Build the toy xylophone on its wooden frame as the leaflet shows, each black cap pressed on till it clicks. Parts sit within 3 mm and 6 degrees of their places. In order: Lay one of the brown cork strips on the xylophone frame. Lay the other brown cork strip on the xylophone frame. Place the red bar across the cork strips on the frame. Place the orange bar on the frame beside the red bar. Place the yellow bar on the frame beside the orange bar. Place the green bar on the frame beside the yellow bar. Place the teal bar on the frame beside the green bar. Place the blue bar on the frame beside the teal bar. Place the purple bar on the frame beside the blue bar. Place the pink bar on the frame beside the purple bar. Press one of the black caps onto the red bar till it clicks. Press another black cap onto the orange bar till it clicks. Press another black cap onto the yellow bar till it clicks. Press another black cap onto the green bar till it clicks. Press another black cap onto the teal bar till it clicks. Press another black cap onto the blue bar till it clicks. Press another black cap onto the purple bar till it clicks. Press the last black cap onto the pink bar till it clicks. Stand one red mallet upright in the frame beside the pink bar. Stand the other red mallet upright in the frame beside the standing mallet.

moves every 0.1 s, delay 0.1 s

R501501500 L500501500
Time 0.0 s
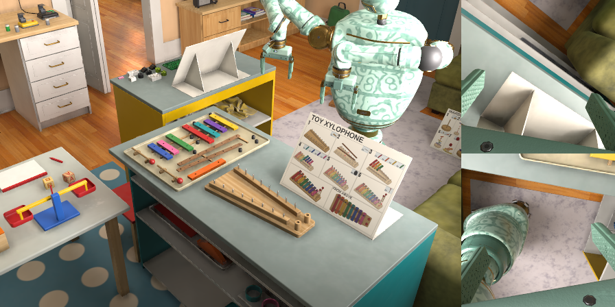C533 R547710727500600501409500542110e541640797 L603719673501600501591500459110e671660649

R500497498498500501500 L500498500
R498490496495500502500 L501493501
R496480493490500504500 L501486501
R495469489485500507500 L501479501
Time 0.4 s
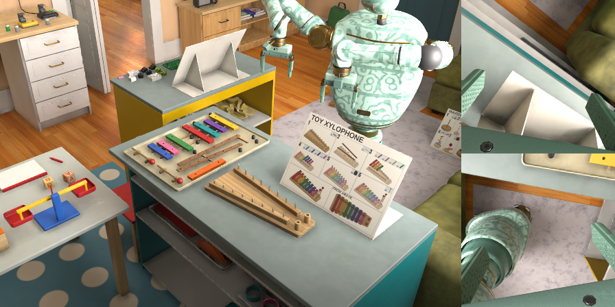C533 R547707726498600496409500542110e542640798 L603717673501600501591500459110e671659649

R496461489483500508500 L500475501
R497459491482500508500 L501474501
R497465494484500507500 L501478501
R498475497488500505500 L500484500
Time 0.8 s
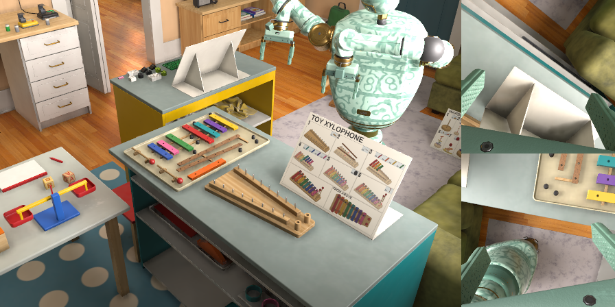C533 R545691722487595471409500542110e547642808 L603706673501600501591500459110e672653651

R499486498494500503500 L500492500
hold
hold
R501501500499500500500 L500501500
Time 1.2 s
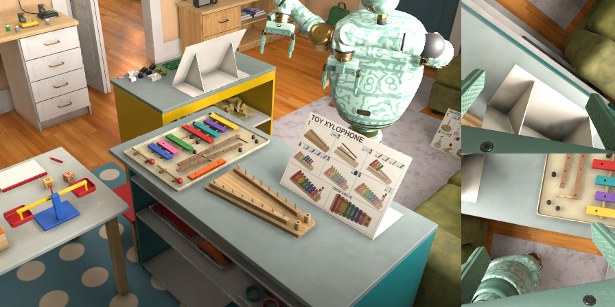C533 R544685721484592464409500542110e550644812 L603703673501600501591500459110e672650653

hold
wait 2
L501501500
R500502501
R500503501
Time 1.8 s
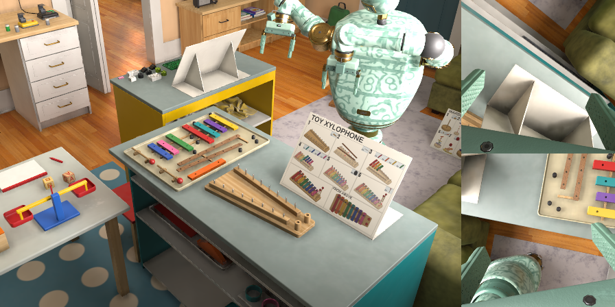C533 R544685721484592463409500542110e550644812 L603703673501600501591500459110e672650653

hold
hold
R501501500
B500499496
B501495487
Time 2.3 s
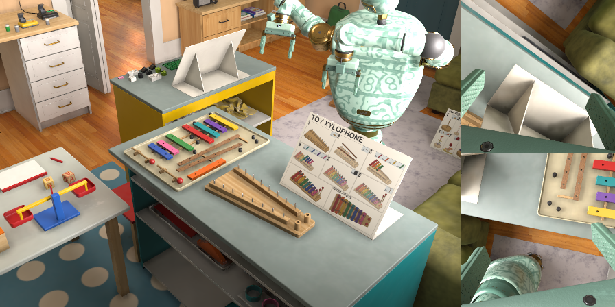C533 R544686721484592463409500542110e550644812 L603702673501600501591500459110e672650653

B502490474
B503485460
R498502502500500500500 B504481448
B504477439
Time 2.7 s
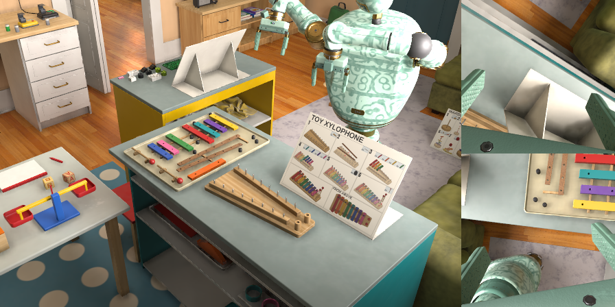C533 R537686733480592465413500550110e550644821 L591703680501600501587500451110e661650653

B504474431
B504472425
B504471423
B504471423
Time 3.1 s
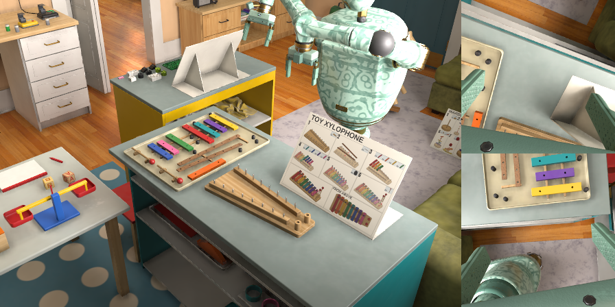C533 R524686762473592470425500566110e555644845 L565703699501600500575500434110e630650658

B504472425
B504474430
B504477438
B504480448
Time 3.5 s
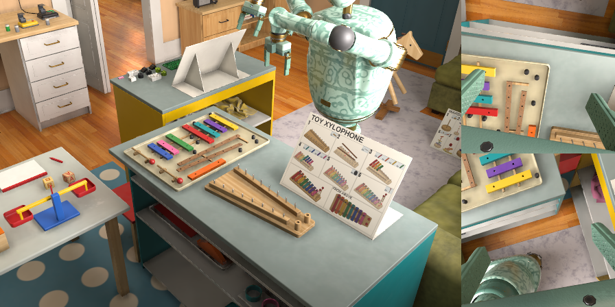C533 R517686791468592475439500579110e565644870 L546703722501600500561499421110e598650671

B503485460
B502490472
B501495486
B502498493
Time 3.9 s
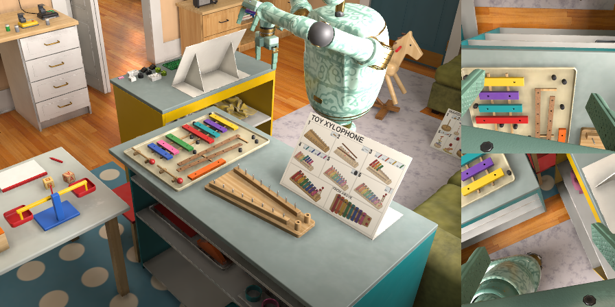C533 R516686811466592479449500586110e573644883 L536703738501600500551499414110e581650681

B505499491
B509498483
B512496475
B516495467
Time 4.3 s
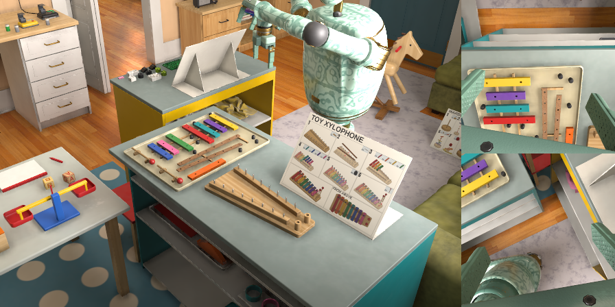C533 R515686815464592481453500588110e575644884 L532702742501600500547500412110e576650683

B520494460
B523493453
B526491448
B528491444
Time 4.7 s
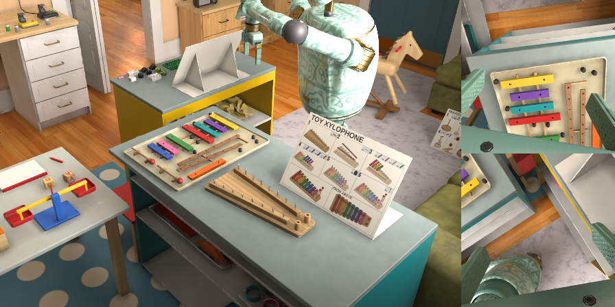C533 R512686827462592486465500593110e580644889 L520703753501600500536500407110e558650688

B529491441
B529490440
B529490440
B529490441
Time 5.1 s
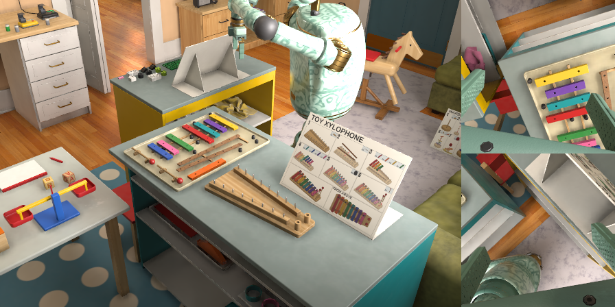C533 R511686845461592492481500598110e587644894 L505703770501600500519500402110e532650700

B528491443
B525492448
B523492452
B521493459
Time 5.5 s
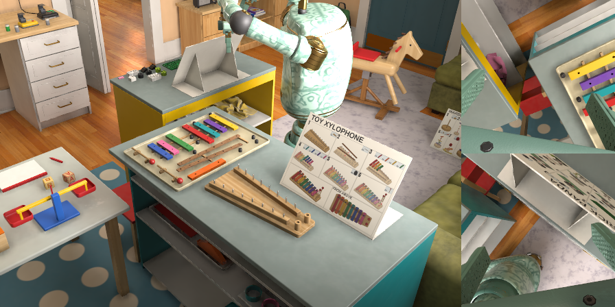C533 R512686862460592499497500600110e596644897 L495703788501600500503500400110e509650716

B517494466
R506501510 B512495474
B508496481
B505498488
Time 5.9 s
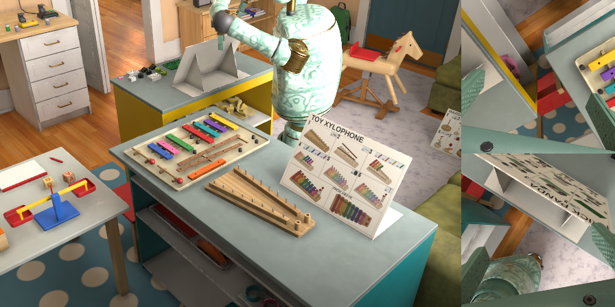C533 R512686869460592502507500600110e604647899 L489703799501600500494500400110e497649731

R505501505
R503501502
R505501506502500500500
R506502509502500500500e481486501
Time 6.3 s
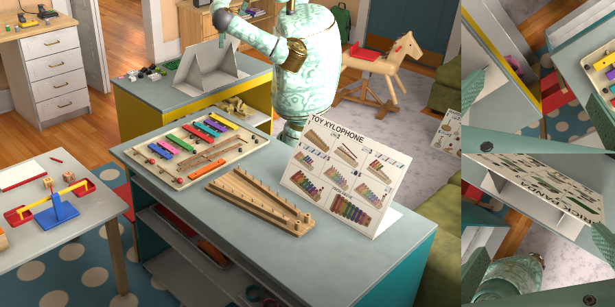C533 R514686871460592503509501600110e607648899 L489703801501600500493500400110e496649735

Re480487502
R503501504501500500500
hold
R505501505
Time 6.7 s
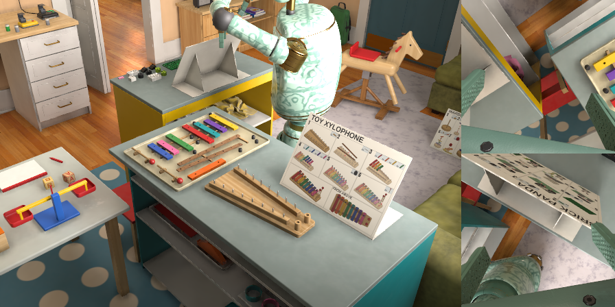C533 R514686872460591504510500600110e607649900 L489703801501600500492500400110e496649735

R505501506501501500500
hold
L501502499
R504502505 L501505490
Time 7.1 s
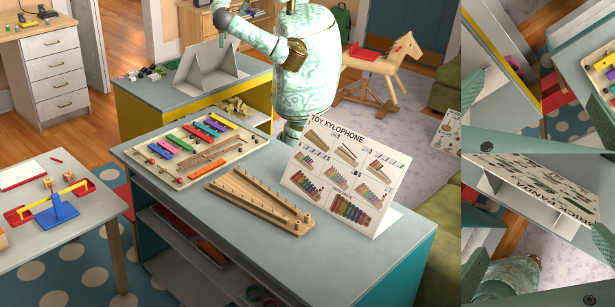C533 R514686872460591505510499600110e607648899 L489703801501600500492500400110e496649735

R504502505 L500510479500499500500
L498515466500497499500
L497519457500495498500
L498521453500493497500
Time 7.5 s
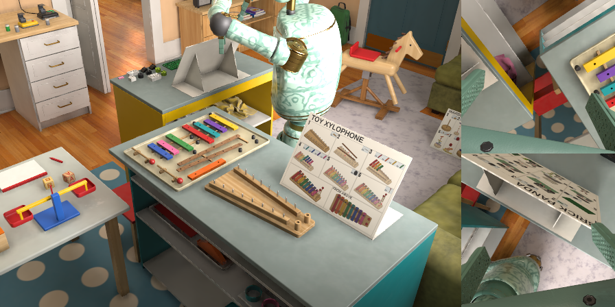C533 R514686872460591505510499599110e607649899 L489707790501600500495500400110e493651725

L499522451499491496500
L499522451499490496500
L498522451499490496500
L498521451500490496500
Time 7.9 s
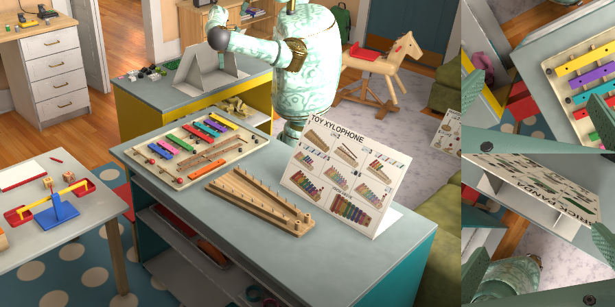C533 R514686872460591505510499599110e607649899 L488716769506600501508501400110e491657704

L498521451500490496460
L498522451500490496460
L499522451500490496460
L499522451500490496464
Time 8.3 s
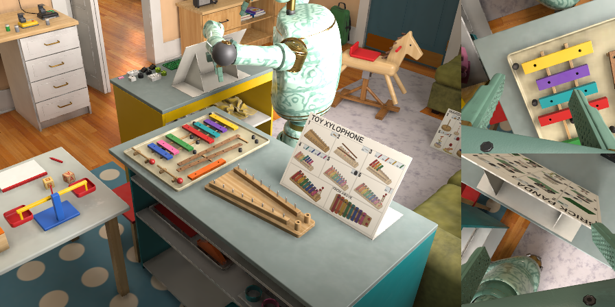C533 R514686872460591505510499599110e607649899 L486725748512599503523501403055e496664683

L498522451500490497500
L498522451500490497500
L498521452500491497500
L498521452501491496500
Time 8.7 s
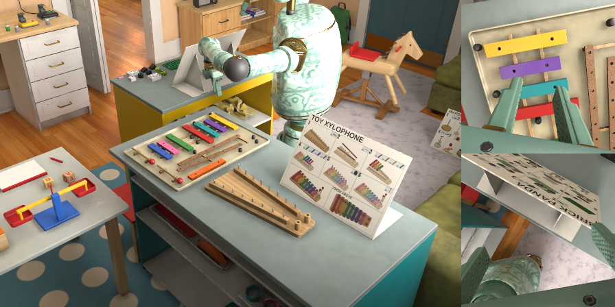C533 R514686872460591505510499599110e607649899 L485733729515599506535501406034e508671664

L498522452501490497500
L498522451501490497500
L498521452501490497500
L498521451501490497500
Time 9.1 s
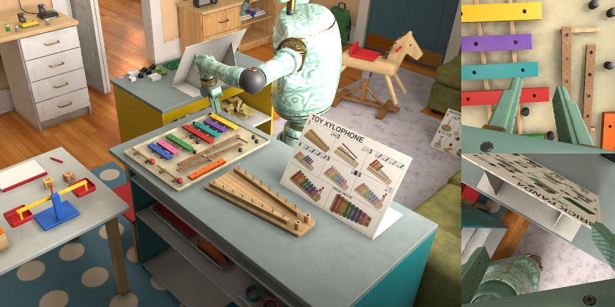C533 R514686872460591505510499599110e607649899 L483743706520597512549501413034e522677651

L498521452501490497500
L498523452501490497500
L498524454501491497500
L498526457501493498500
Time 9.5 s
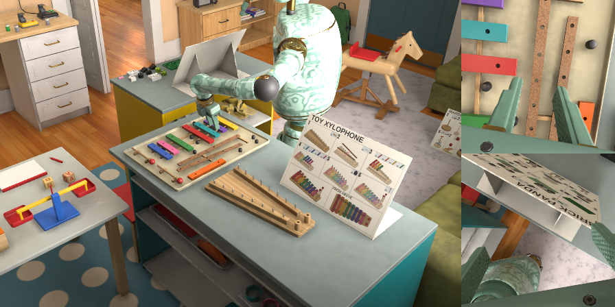C533 R514686872460591505510499599110e607649899 L482752685522596518561500421034e533681645

L499528462500495499500
L500526473500497500500
L500521485
L500512495
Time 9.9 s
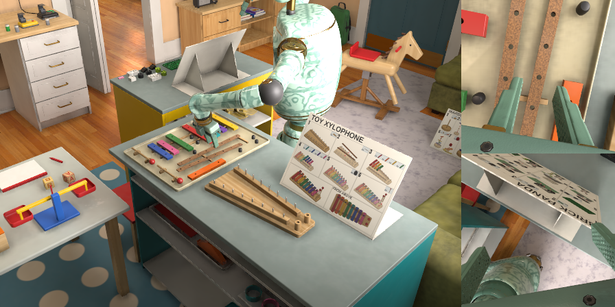C533 R514686872460591505510499599110e607649899 L481763670523595521566500425034e537684643

L501505501499500500500
hold
hold
hold
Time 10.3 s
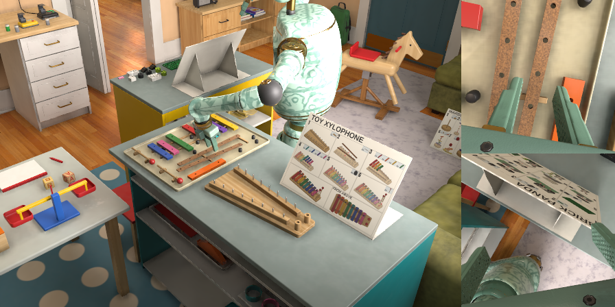C533 R514686872460591505510499599110e607649899 L481765669523595520566500425034e537685644

hold
L503499502
L503499503
hold
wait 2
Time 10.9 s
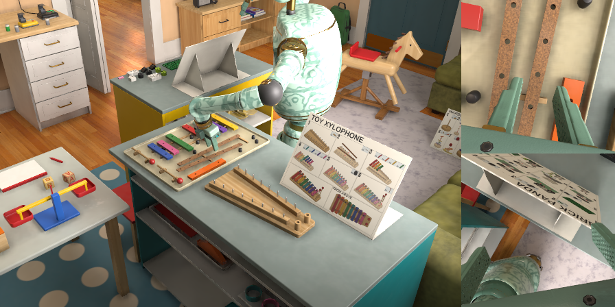C533 R514686872460591505510499599110e607648899 L481765670522595520566500425034e537685643

L502507502
L502514502499501500500
L502519502
L503521502
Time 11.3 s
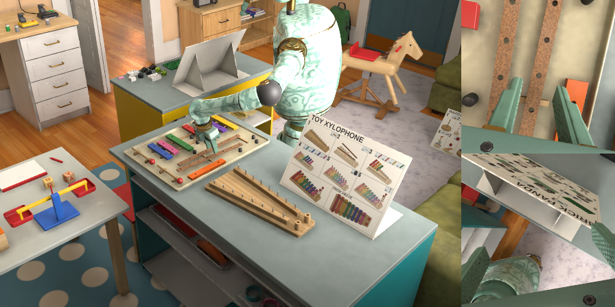C533 R514686872460591505510499599110e607648899 L481769670523596519566499425034e536686644

L503519502
L502513501
L502507502
L502502502500500501466
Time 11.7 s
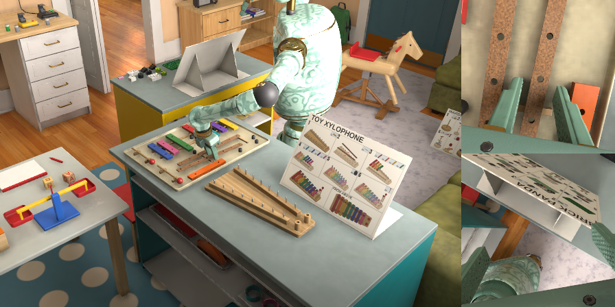C533 R514686872460591505510499599110e607649899 L481776670523596519566499425034e533688645

hold
hold
hold
L503498502
L503488502
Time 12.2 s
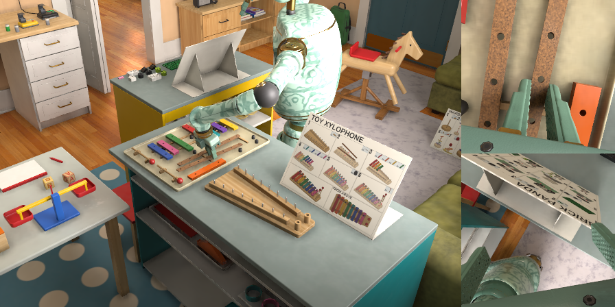C533 R514686872460591505510499599110e607648899 L481776670522596519566500425017e534688645

L503475501
L508464495500495499500
L515460489500488499500
L523468481501480499500
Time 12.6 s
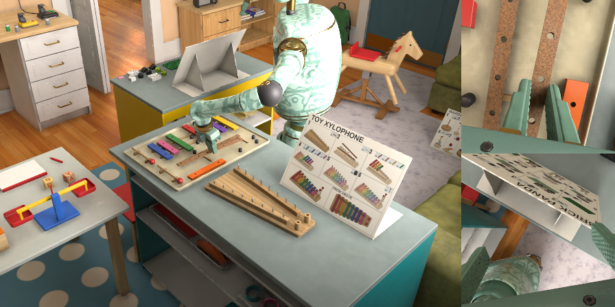C533 R514686872460591505510499599110e607648899 L481769669521596519566500425017e538686643

L528479475501475499500
L531489471501472498500
L532494469501472498500
Re483483499 L532497469502472499500e533507499
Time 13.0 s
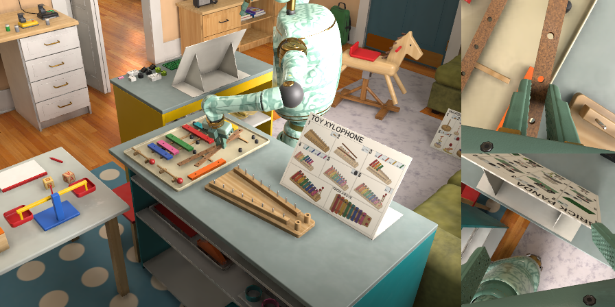C533 R514686872460591505510499599110e607649899 L491757658514595526588500453017e557685639

L532499469502471500500
L531501470501471500500
L532501469501472499500
L531501469501472500500e519506504
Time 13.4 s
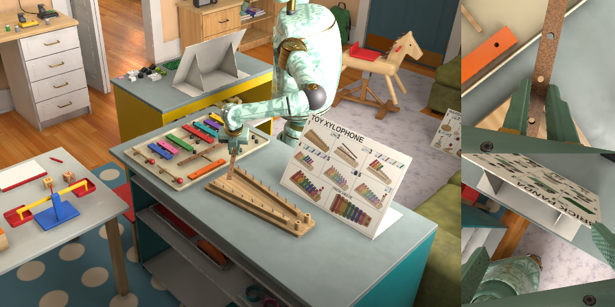C533 R514686872460591505510499599110e607648899 L504756644502595532600500494017e577688640

L531501469501472500500e517509505
L531501469501472500500
L531501468501472500500
L531502468501474500500
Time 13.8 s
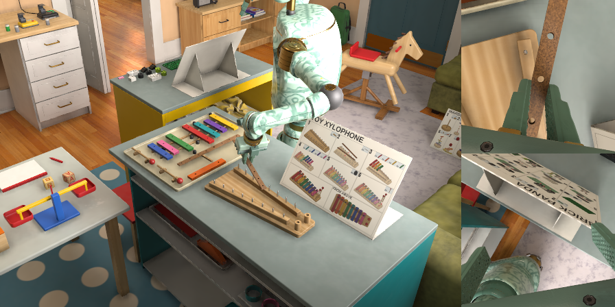C533 R514686872460591505510499599110e607649899 L515756631490594531595500530017e592690644

L531504469501477501500
L526506476501485501500e493508497
L519507484500494500500e486509494
L510505493e482506492
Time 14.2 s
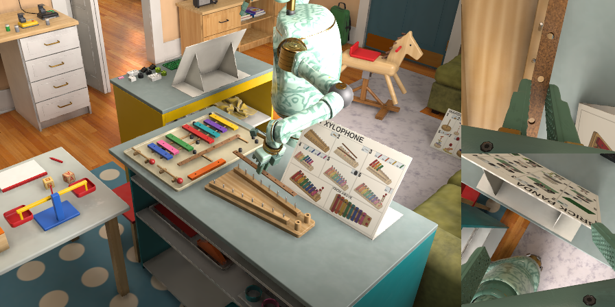C533 R514686872460591505510499599110e607648899 L528758616478594527578500563017e601692648

L504503500500500500500e481503491
hold
L501500503
L501501502
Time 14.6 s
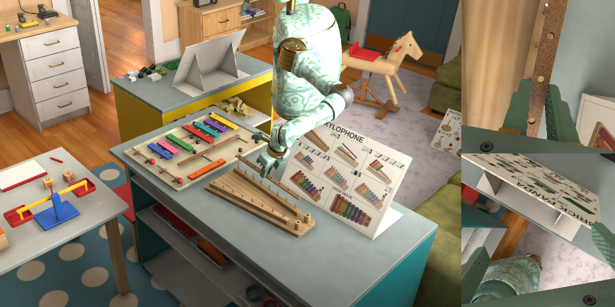C533 R514686872460591505510499599110e607648899 L531759613478594526577500564017e601692648

L500504500
L499507498500501501500
L498507497
L499507497499501500500
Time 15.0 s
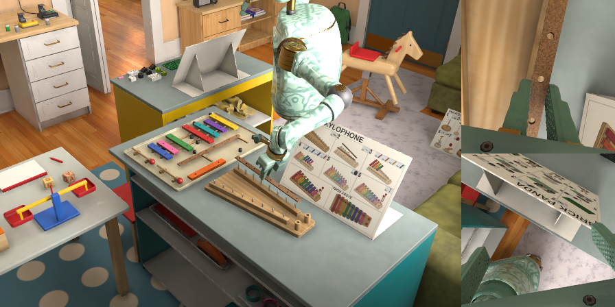C533 R514686872460591505510499599110e607648899 L530761612478594527578500563017e600693648

hold
hold
hold
hold
L502502503501500501500
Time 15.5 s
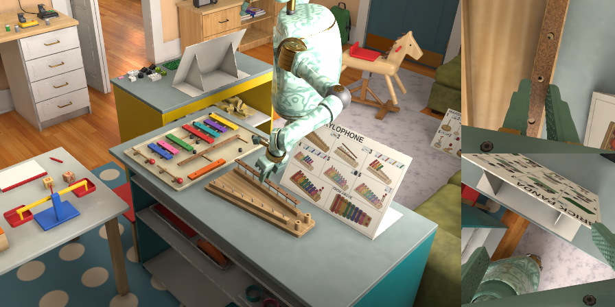C533 R514686872460591505510499599110e607648899 L529762611478594526578501563017e598693647

L501504504
L501506504
L501507504501500500500
L501508504
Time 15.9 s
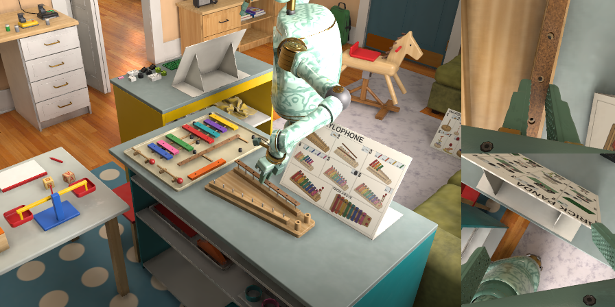C533 R514686872460591505510499599110e607648899 L529764611478594526578501563017e598694647

L501509504
L502511503
L502511503
L502509504
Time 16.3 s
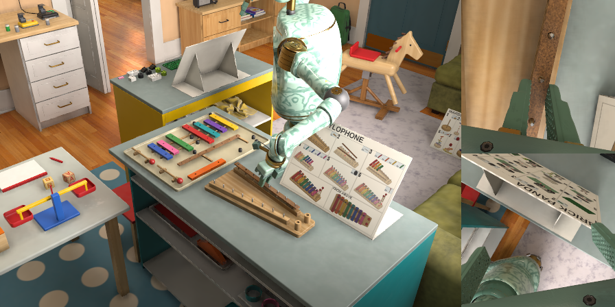C533 R514686872460591505510499599110e607648899 L529767611478594527578500563017e597695647

L502506504
L502504504
hold
hold
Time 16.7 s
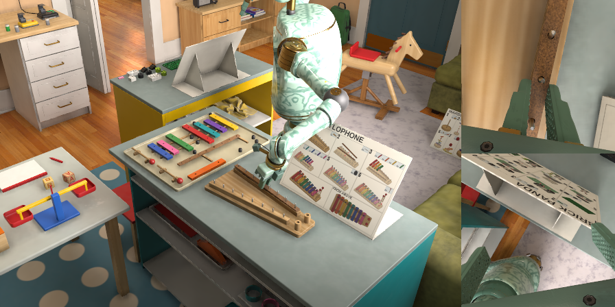C533 R514686872460591505510499599110e607648899 L529769611478594527578501563017e597695647

Re481488503 L501501503
hold
hold
hold
L502501504500500500511
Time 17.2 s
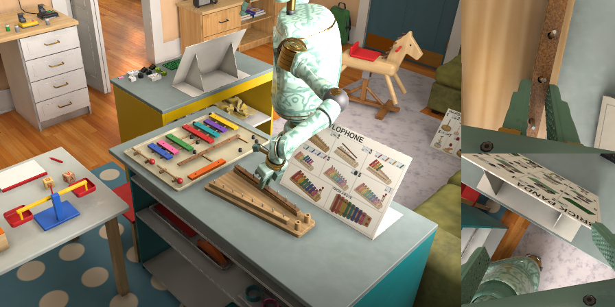C533 R514686872460591505510499599110e607649900 L529769610478594527578500563017e596695647

hold
hold
hold
L501499504
L501491504
